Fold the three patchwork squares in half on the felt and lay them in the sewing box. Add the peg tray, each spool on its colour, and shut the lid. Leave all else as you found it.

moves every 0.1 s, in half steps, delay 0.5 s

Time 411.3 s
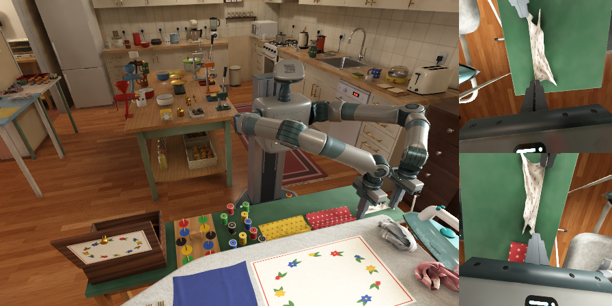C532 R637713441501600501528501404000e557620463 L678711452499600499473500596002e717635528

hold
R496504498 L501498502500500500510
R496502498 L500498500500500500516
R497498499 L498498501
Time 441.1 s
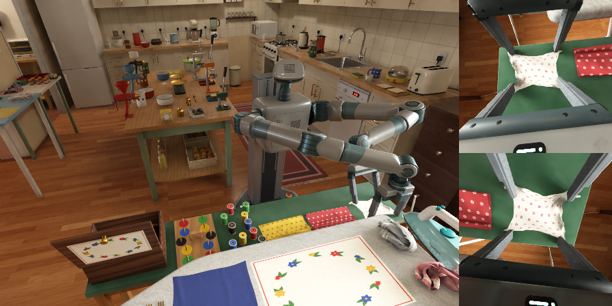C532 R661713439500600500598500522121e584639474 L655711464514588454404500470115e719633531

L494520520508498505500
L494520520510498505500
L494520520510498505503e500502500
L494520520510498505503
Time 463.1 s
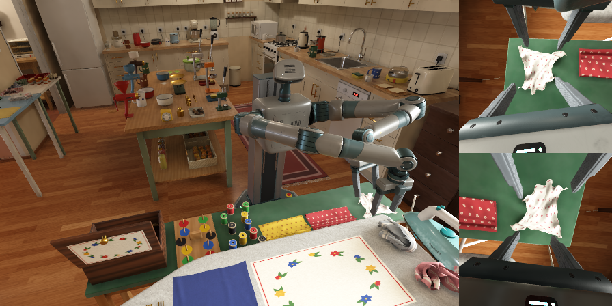C532 R659707441500600500598500518078e579633472 L656706469515593466409500459101e718627533

R472496515503534501494 L506496520507540500493
R472496515503536501500 L506494520507542500500
R472496515502538499495 L507494519507544500492
R470496517502538499500e475480490 L506494517507546500500
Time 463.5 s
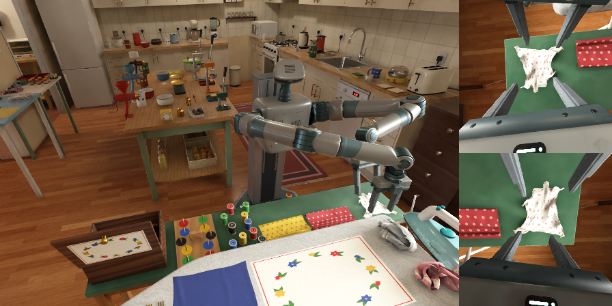C532 R656706443501600501600499505069e575631470 L657705472510594467404500473087e721628537

R473496517502538499496 L506494517507546500493
R476496518503538501500 L506496517507544500500
R477496517503538501496 L508496516506542498494
R481498519502536499500 L507496515504542500500
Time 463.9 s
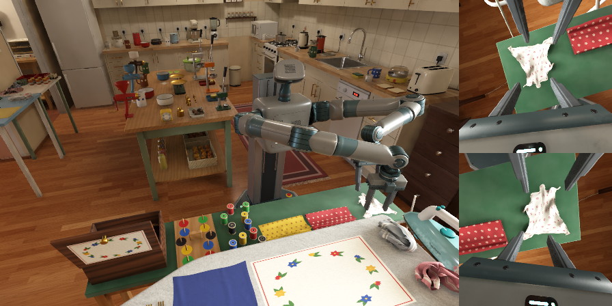C532 R652705445501600501599499486058e570628467 L658705475502595469400500496072e725628544

R483498518502534499496 L508496512504540500495
R487498517502532499500 L508498509504538500500e505504511
R490498518503532498495 L507500507505538497494
R490500518503534498500 L509502504504538495500
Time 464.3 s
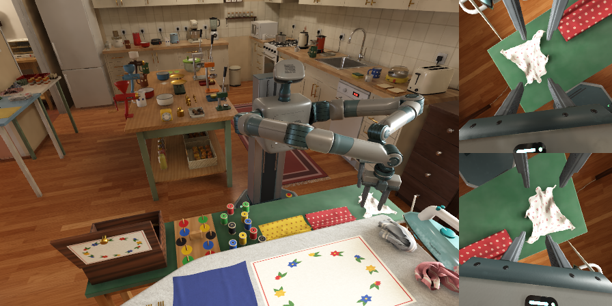C532 R648705447501600502594499465050e565624466 L660704477494596473402500521059e728630549

R490502518503536498496 L508502502504540495494
R490502518502536499500 L510502501504542495500
R490502521502538499496 L512504500504544495495
R492502521501538497500 L513504499506544494500
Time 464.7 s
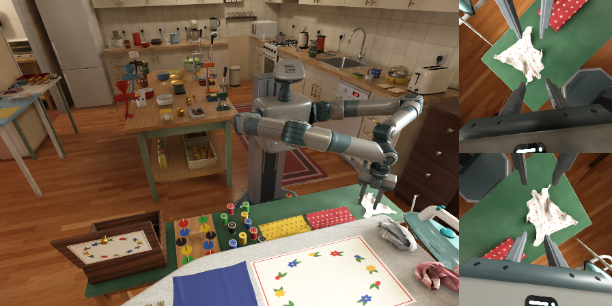C532 R646705450502600502585499447041e562621465 L661704479489597478410499543048e729631552

R492502521502538496495e492484503 L512506497505544492494
R491504520502538496500 L512504497505544492500
R491504520503536498497 L512506497505544492495
R491504520503534498500 L512506497505542492500
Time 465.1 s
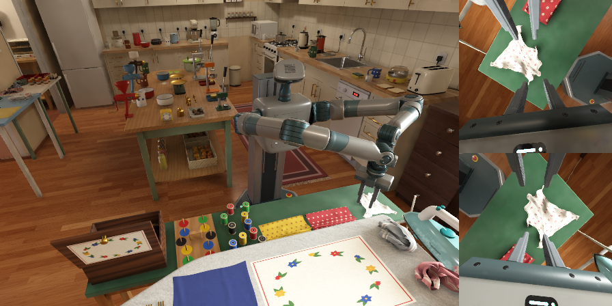C532 R645705452504600503573500431033e560619465 L663704479487598483422500562037e730632553

R492504517501532497497 L511506495503538493497e491496482
R494504516501530497500 L511504495503534493500e491498482
R494502516501528497500 L510502494503532493497e491496482
R494502513502524499500 L508502497503528493500
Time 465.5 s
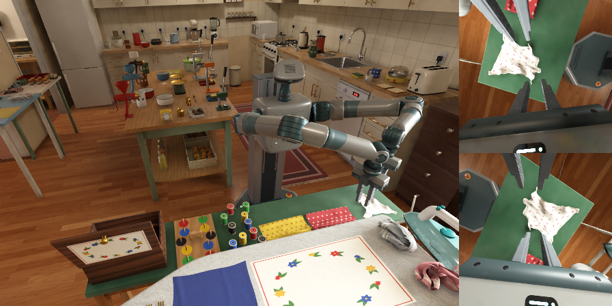C532 R644706456506600503556499417025e558616465 L666706479487599489440501580026e729633551

R495502510502520499500 L508504497501524494500
R495502508502516499500 L503502498501518497500
R497500507502510499497 L502500499501512497500
R496498505500506500500 L500498500
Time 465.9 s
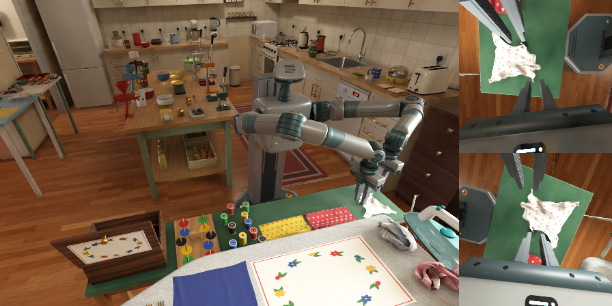C532 R643707458508600503540499408022e557613466 L668707478489599494458500591020e728633548

hold
hold
hold
hold
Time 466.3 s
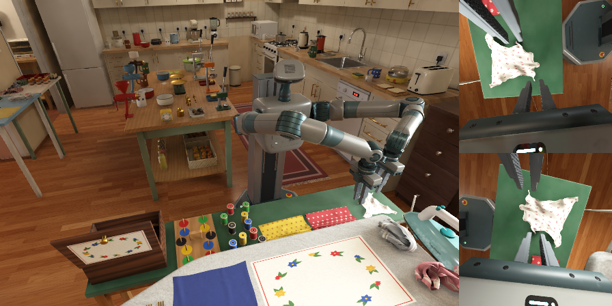C532 R643708460508600503529500404022e556612466 L669708477490599497471500596021e727633546

hold
hold
hold
L497496502
hold
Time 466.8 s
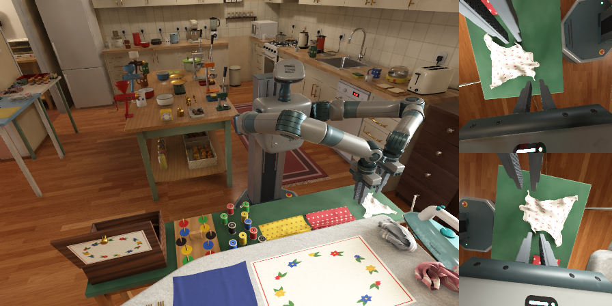C532 R642708460508600502528500404019e556611467 L669707477491600497472500596021e727633546

hold
R499502503 L497502502
R499508503 L496508500
R499514503 L493516500
R498516501 L492518498
R497516502 L493518500
R497514502 L494514502
R497510502 L497512502
R498508501 L497508502
hold
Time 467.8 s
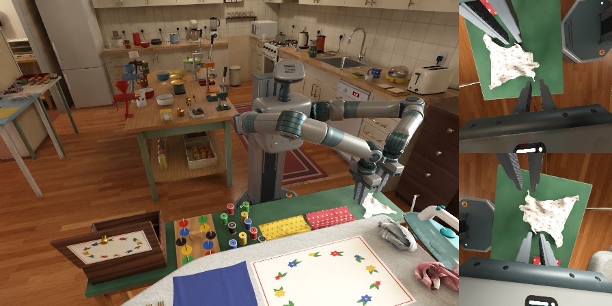C532 R643709460508600502528500404019e557612466 L669709477491600497472500596021e727634546

hold
hold
L498498501500500500497
hold
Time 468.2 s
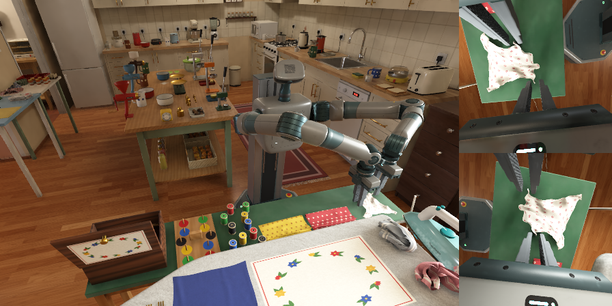C532 R643712460508600502528500404019e557613466 L668712477491600497472500596021e727635545

R498498501499500498494 L498498501500500500495
hold
hold
hold
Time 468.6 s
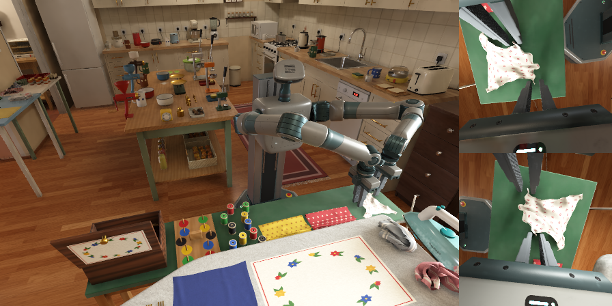C532 R643713460508600502528500404019e557614466 L668712477491600497472500596021e727635545

hold
R497498499500500500495 L497498499500500500495
hold
R497498499500500500497
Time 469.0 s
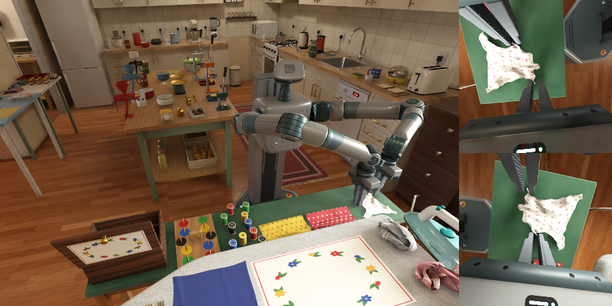C532 R643713460509600502528500404013e557613466 L668712477491600497472500596013e727635545

hold
L498496501500500500495
hold
hold
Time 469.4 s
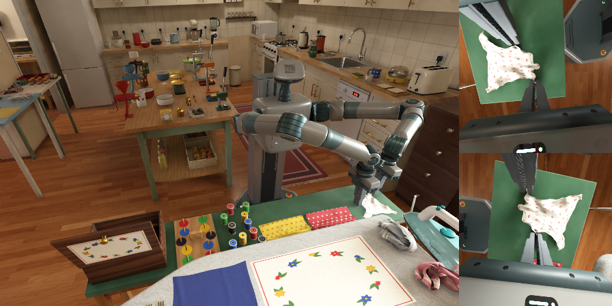C532 R643713460509600502528499404007e557613466 L668712477491600497472500596006e727635545

L498498501
hold
hold
hold
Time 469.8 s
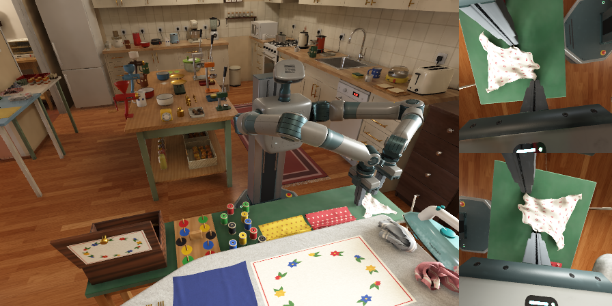C532 R643713460509600502528499404002e557614466 L668712477491600498473500596001e727635544

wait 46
R498496501 L498496501
hold
hold
hold
hold
hold
hold
hold
hold
hold
R497498502
hold
hold
hold
hold
R497498502
hold
L498498501
R497496502
L500498500499500498500
hold
R495498503
hold
hold
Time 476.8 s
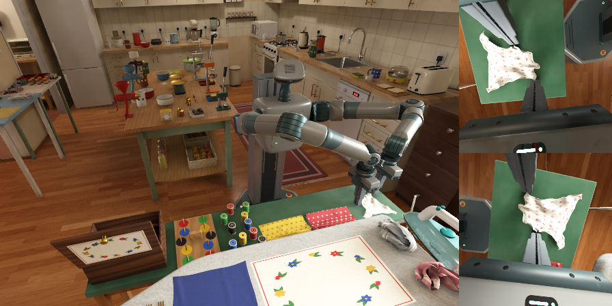C532 R642712460509600502528499404002e557613466 L668712476491600498473500596001e727635545

R497498502
hold
R497498502 L499496503
hold
R496498505
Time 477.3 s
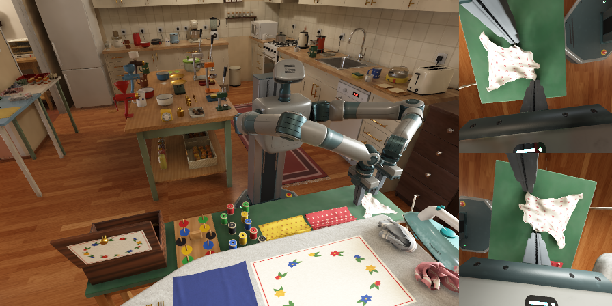C532 R642712460509600502528499404002e557613466 L669712476491600497472500596001e727635545

R496498505501500502500
hold
hold
R497498502
R495496503
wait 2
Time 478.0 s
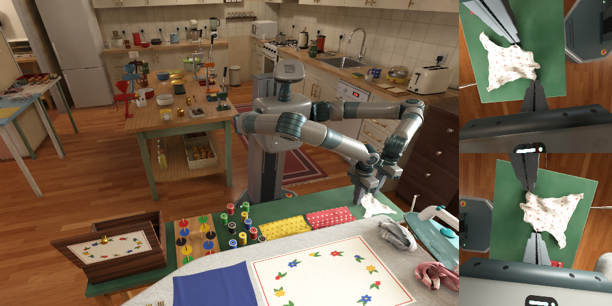C532 R642712461508600502528500404002e556613466 L669712477491600497472500596001e727635545

R497498502 L499498503
R495498503 L499498503502500499500
hold
hold
R497498502
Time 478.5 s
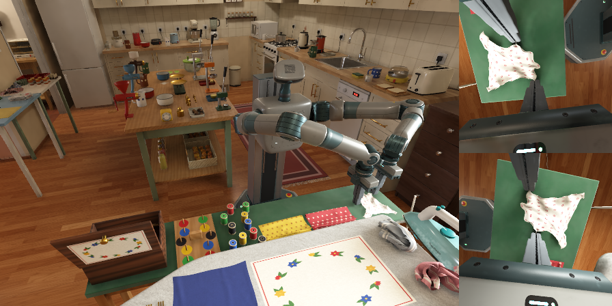C532 R641712461508600503528500404002e556613466 L669712477491600497472500596001e727635545

R497498502498500501500 L500498500499500498500
hold
R495498503
hold
hold
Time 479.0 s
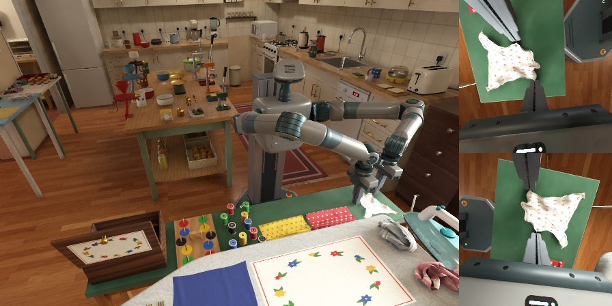C532 R641712461508600502528500404002e556613466 L669712477492600498472500596001e727635545

R497498502
L498496501
R498498504
hold
